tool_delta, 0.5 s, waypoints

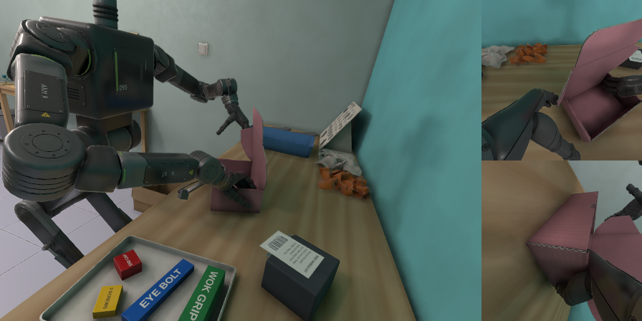R 69 394 625, 72 69 -6, 2 7 100, 4, tips 13 38 122, 21 57 123, 4 58 125, -12 58 121, -27 58 109. L 1 268 900, -27 82 -50, -96 -25 11, 96, tips 16 12 123, 19 -107 123, 4 -106 125, -13 -107 121, -28 -104 102. Base. Camera 423, 5 37 93, 99 -12 0

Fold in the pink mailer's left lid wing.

R507499507500498500497t505525488i500492497m500492497r500497499l500500500 L556495529499500501500t500500500i503503501m500500500r500500500l500500500 B500500500
